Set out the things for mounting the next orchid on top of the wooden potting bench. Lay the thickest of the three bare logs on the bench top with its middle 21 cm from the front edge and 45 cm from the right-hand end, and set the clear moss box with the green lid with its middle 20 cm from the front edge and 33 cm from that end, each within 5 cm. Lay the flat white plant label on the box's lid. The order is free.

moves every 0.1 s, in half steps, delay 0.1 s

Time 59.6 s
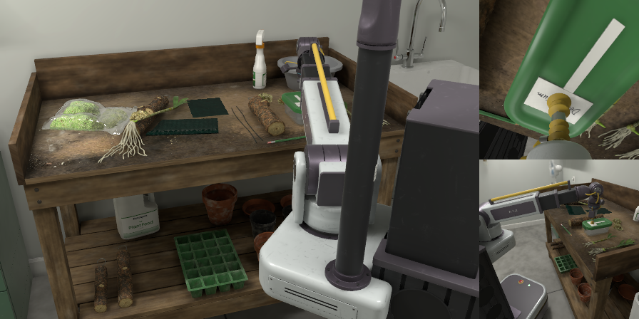C528 R552650641500600500551500586000e551606617

R500500500
hold
R500490500
R500474500
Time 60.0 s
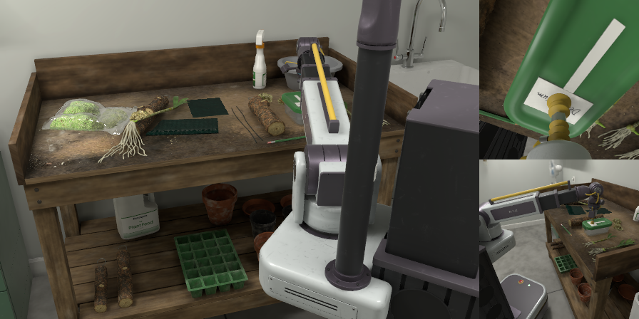C528 R552650641500600500551500586040e551606617

R498456492
R498442480
R500438459
R500450437
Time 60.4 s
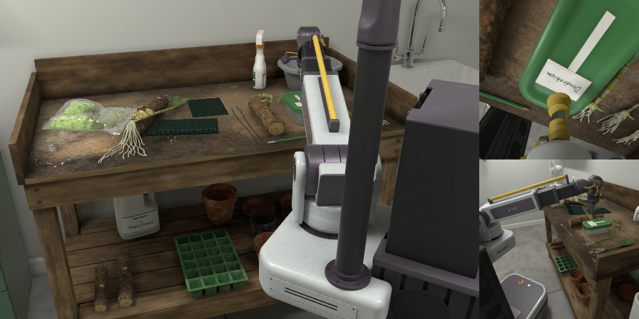C528 R552640638500600500551500586040e551599615

R498462429
R498472439
R500482461
R500492482
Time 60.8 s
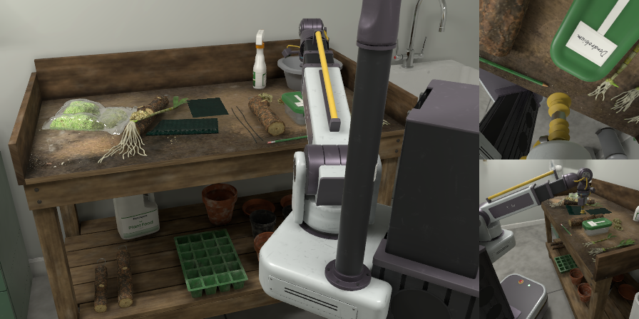C528 R551632625500600500551500586040e551592602

hold
hold
hold
hold
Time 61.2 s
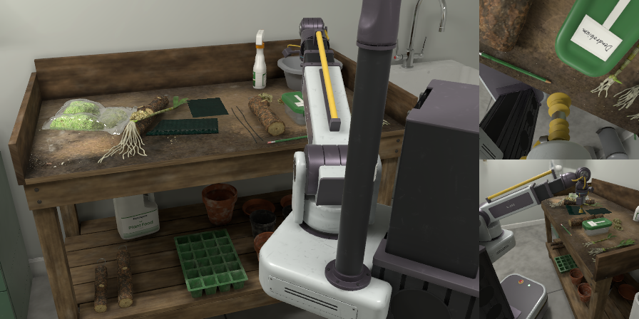C528 R551631624500600500551500586040e551591600

hold
hold
hold
hold
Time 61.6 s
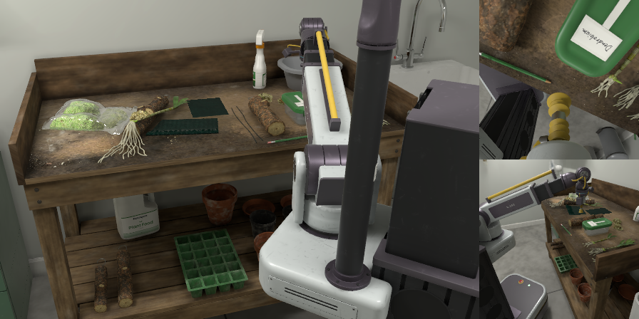C528 R551631624500600500551500586040e551591600

done
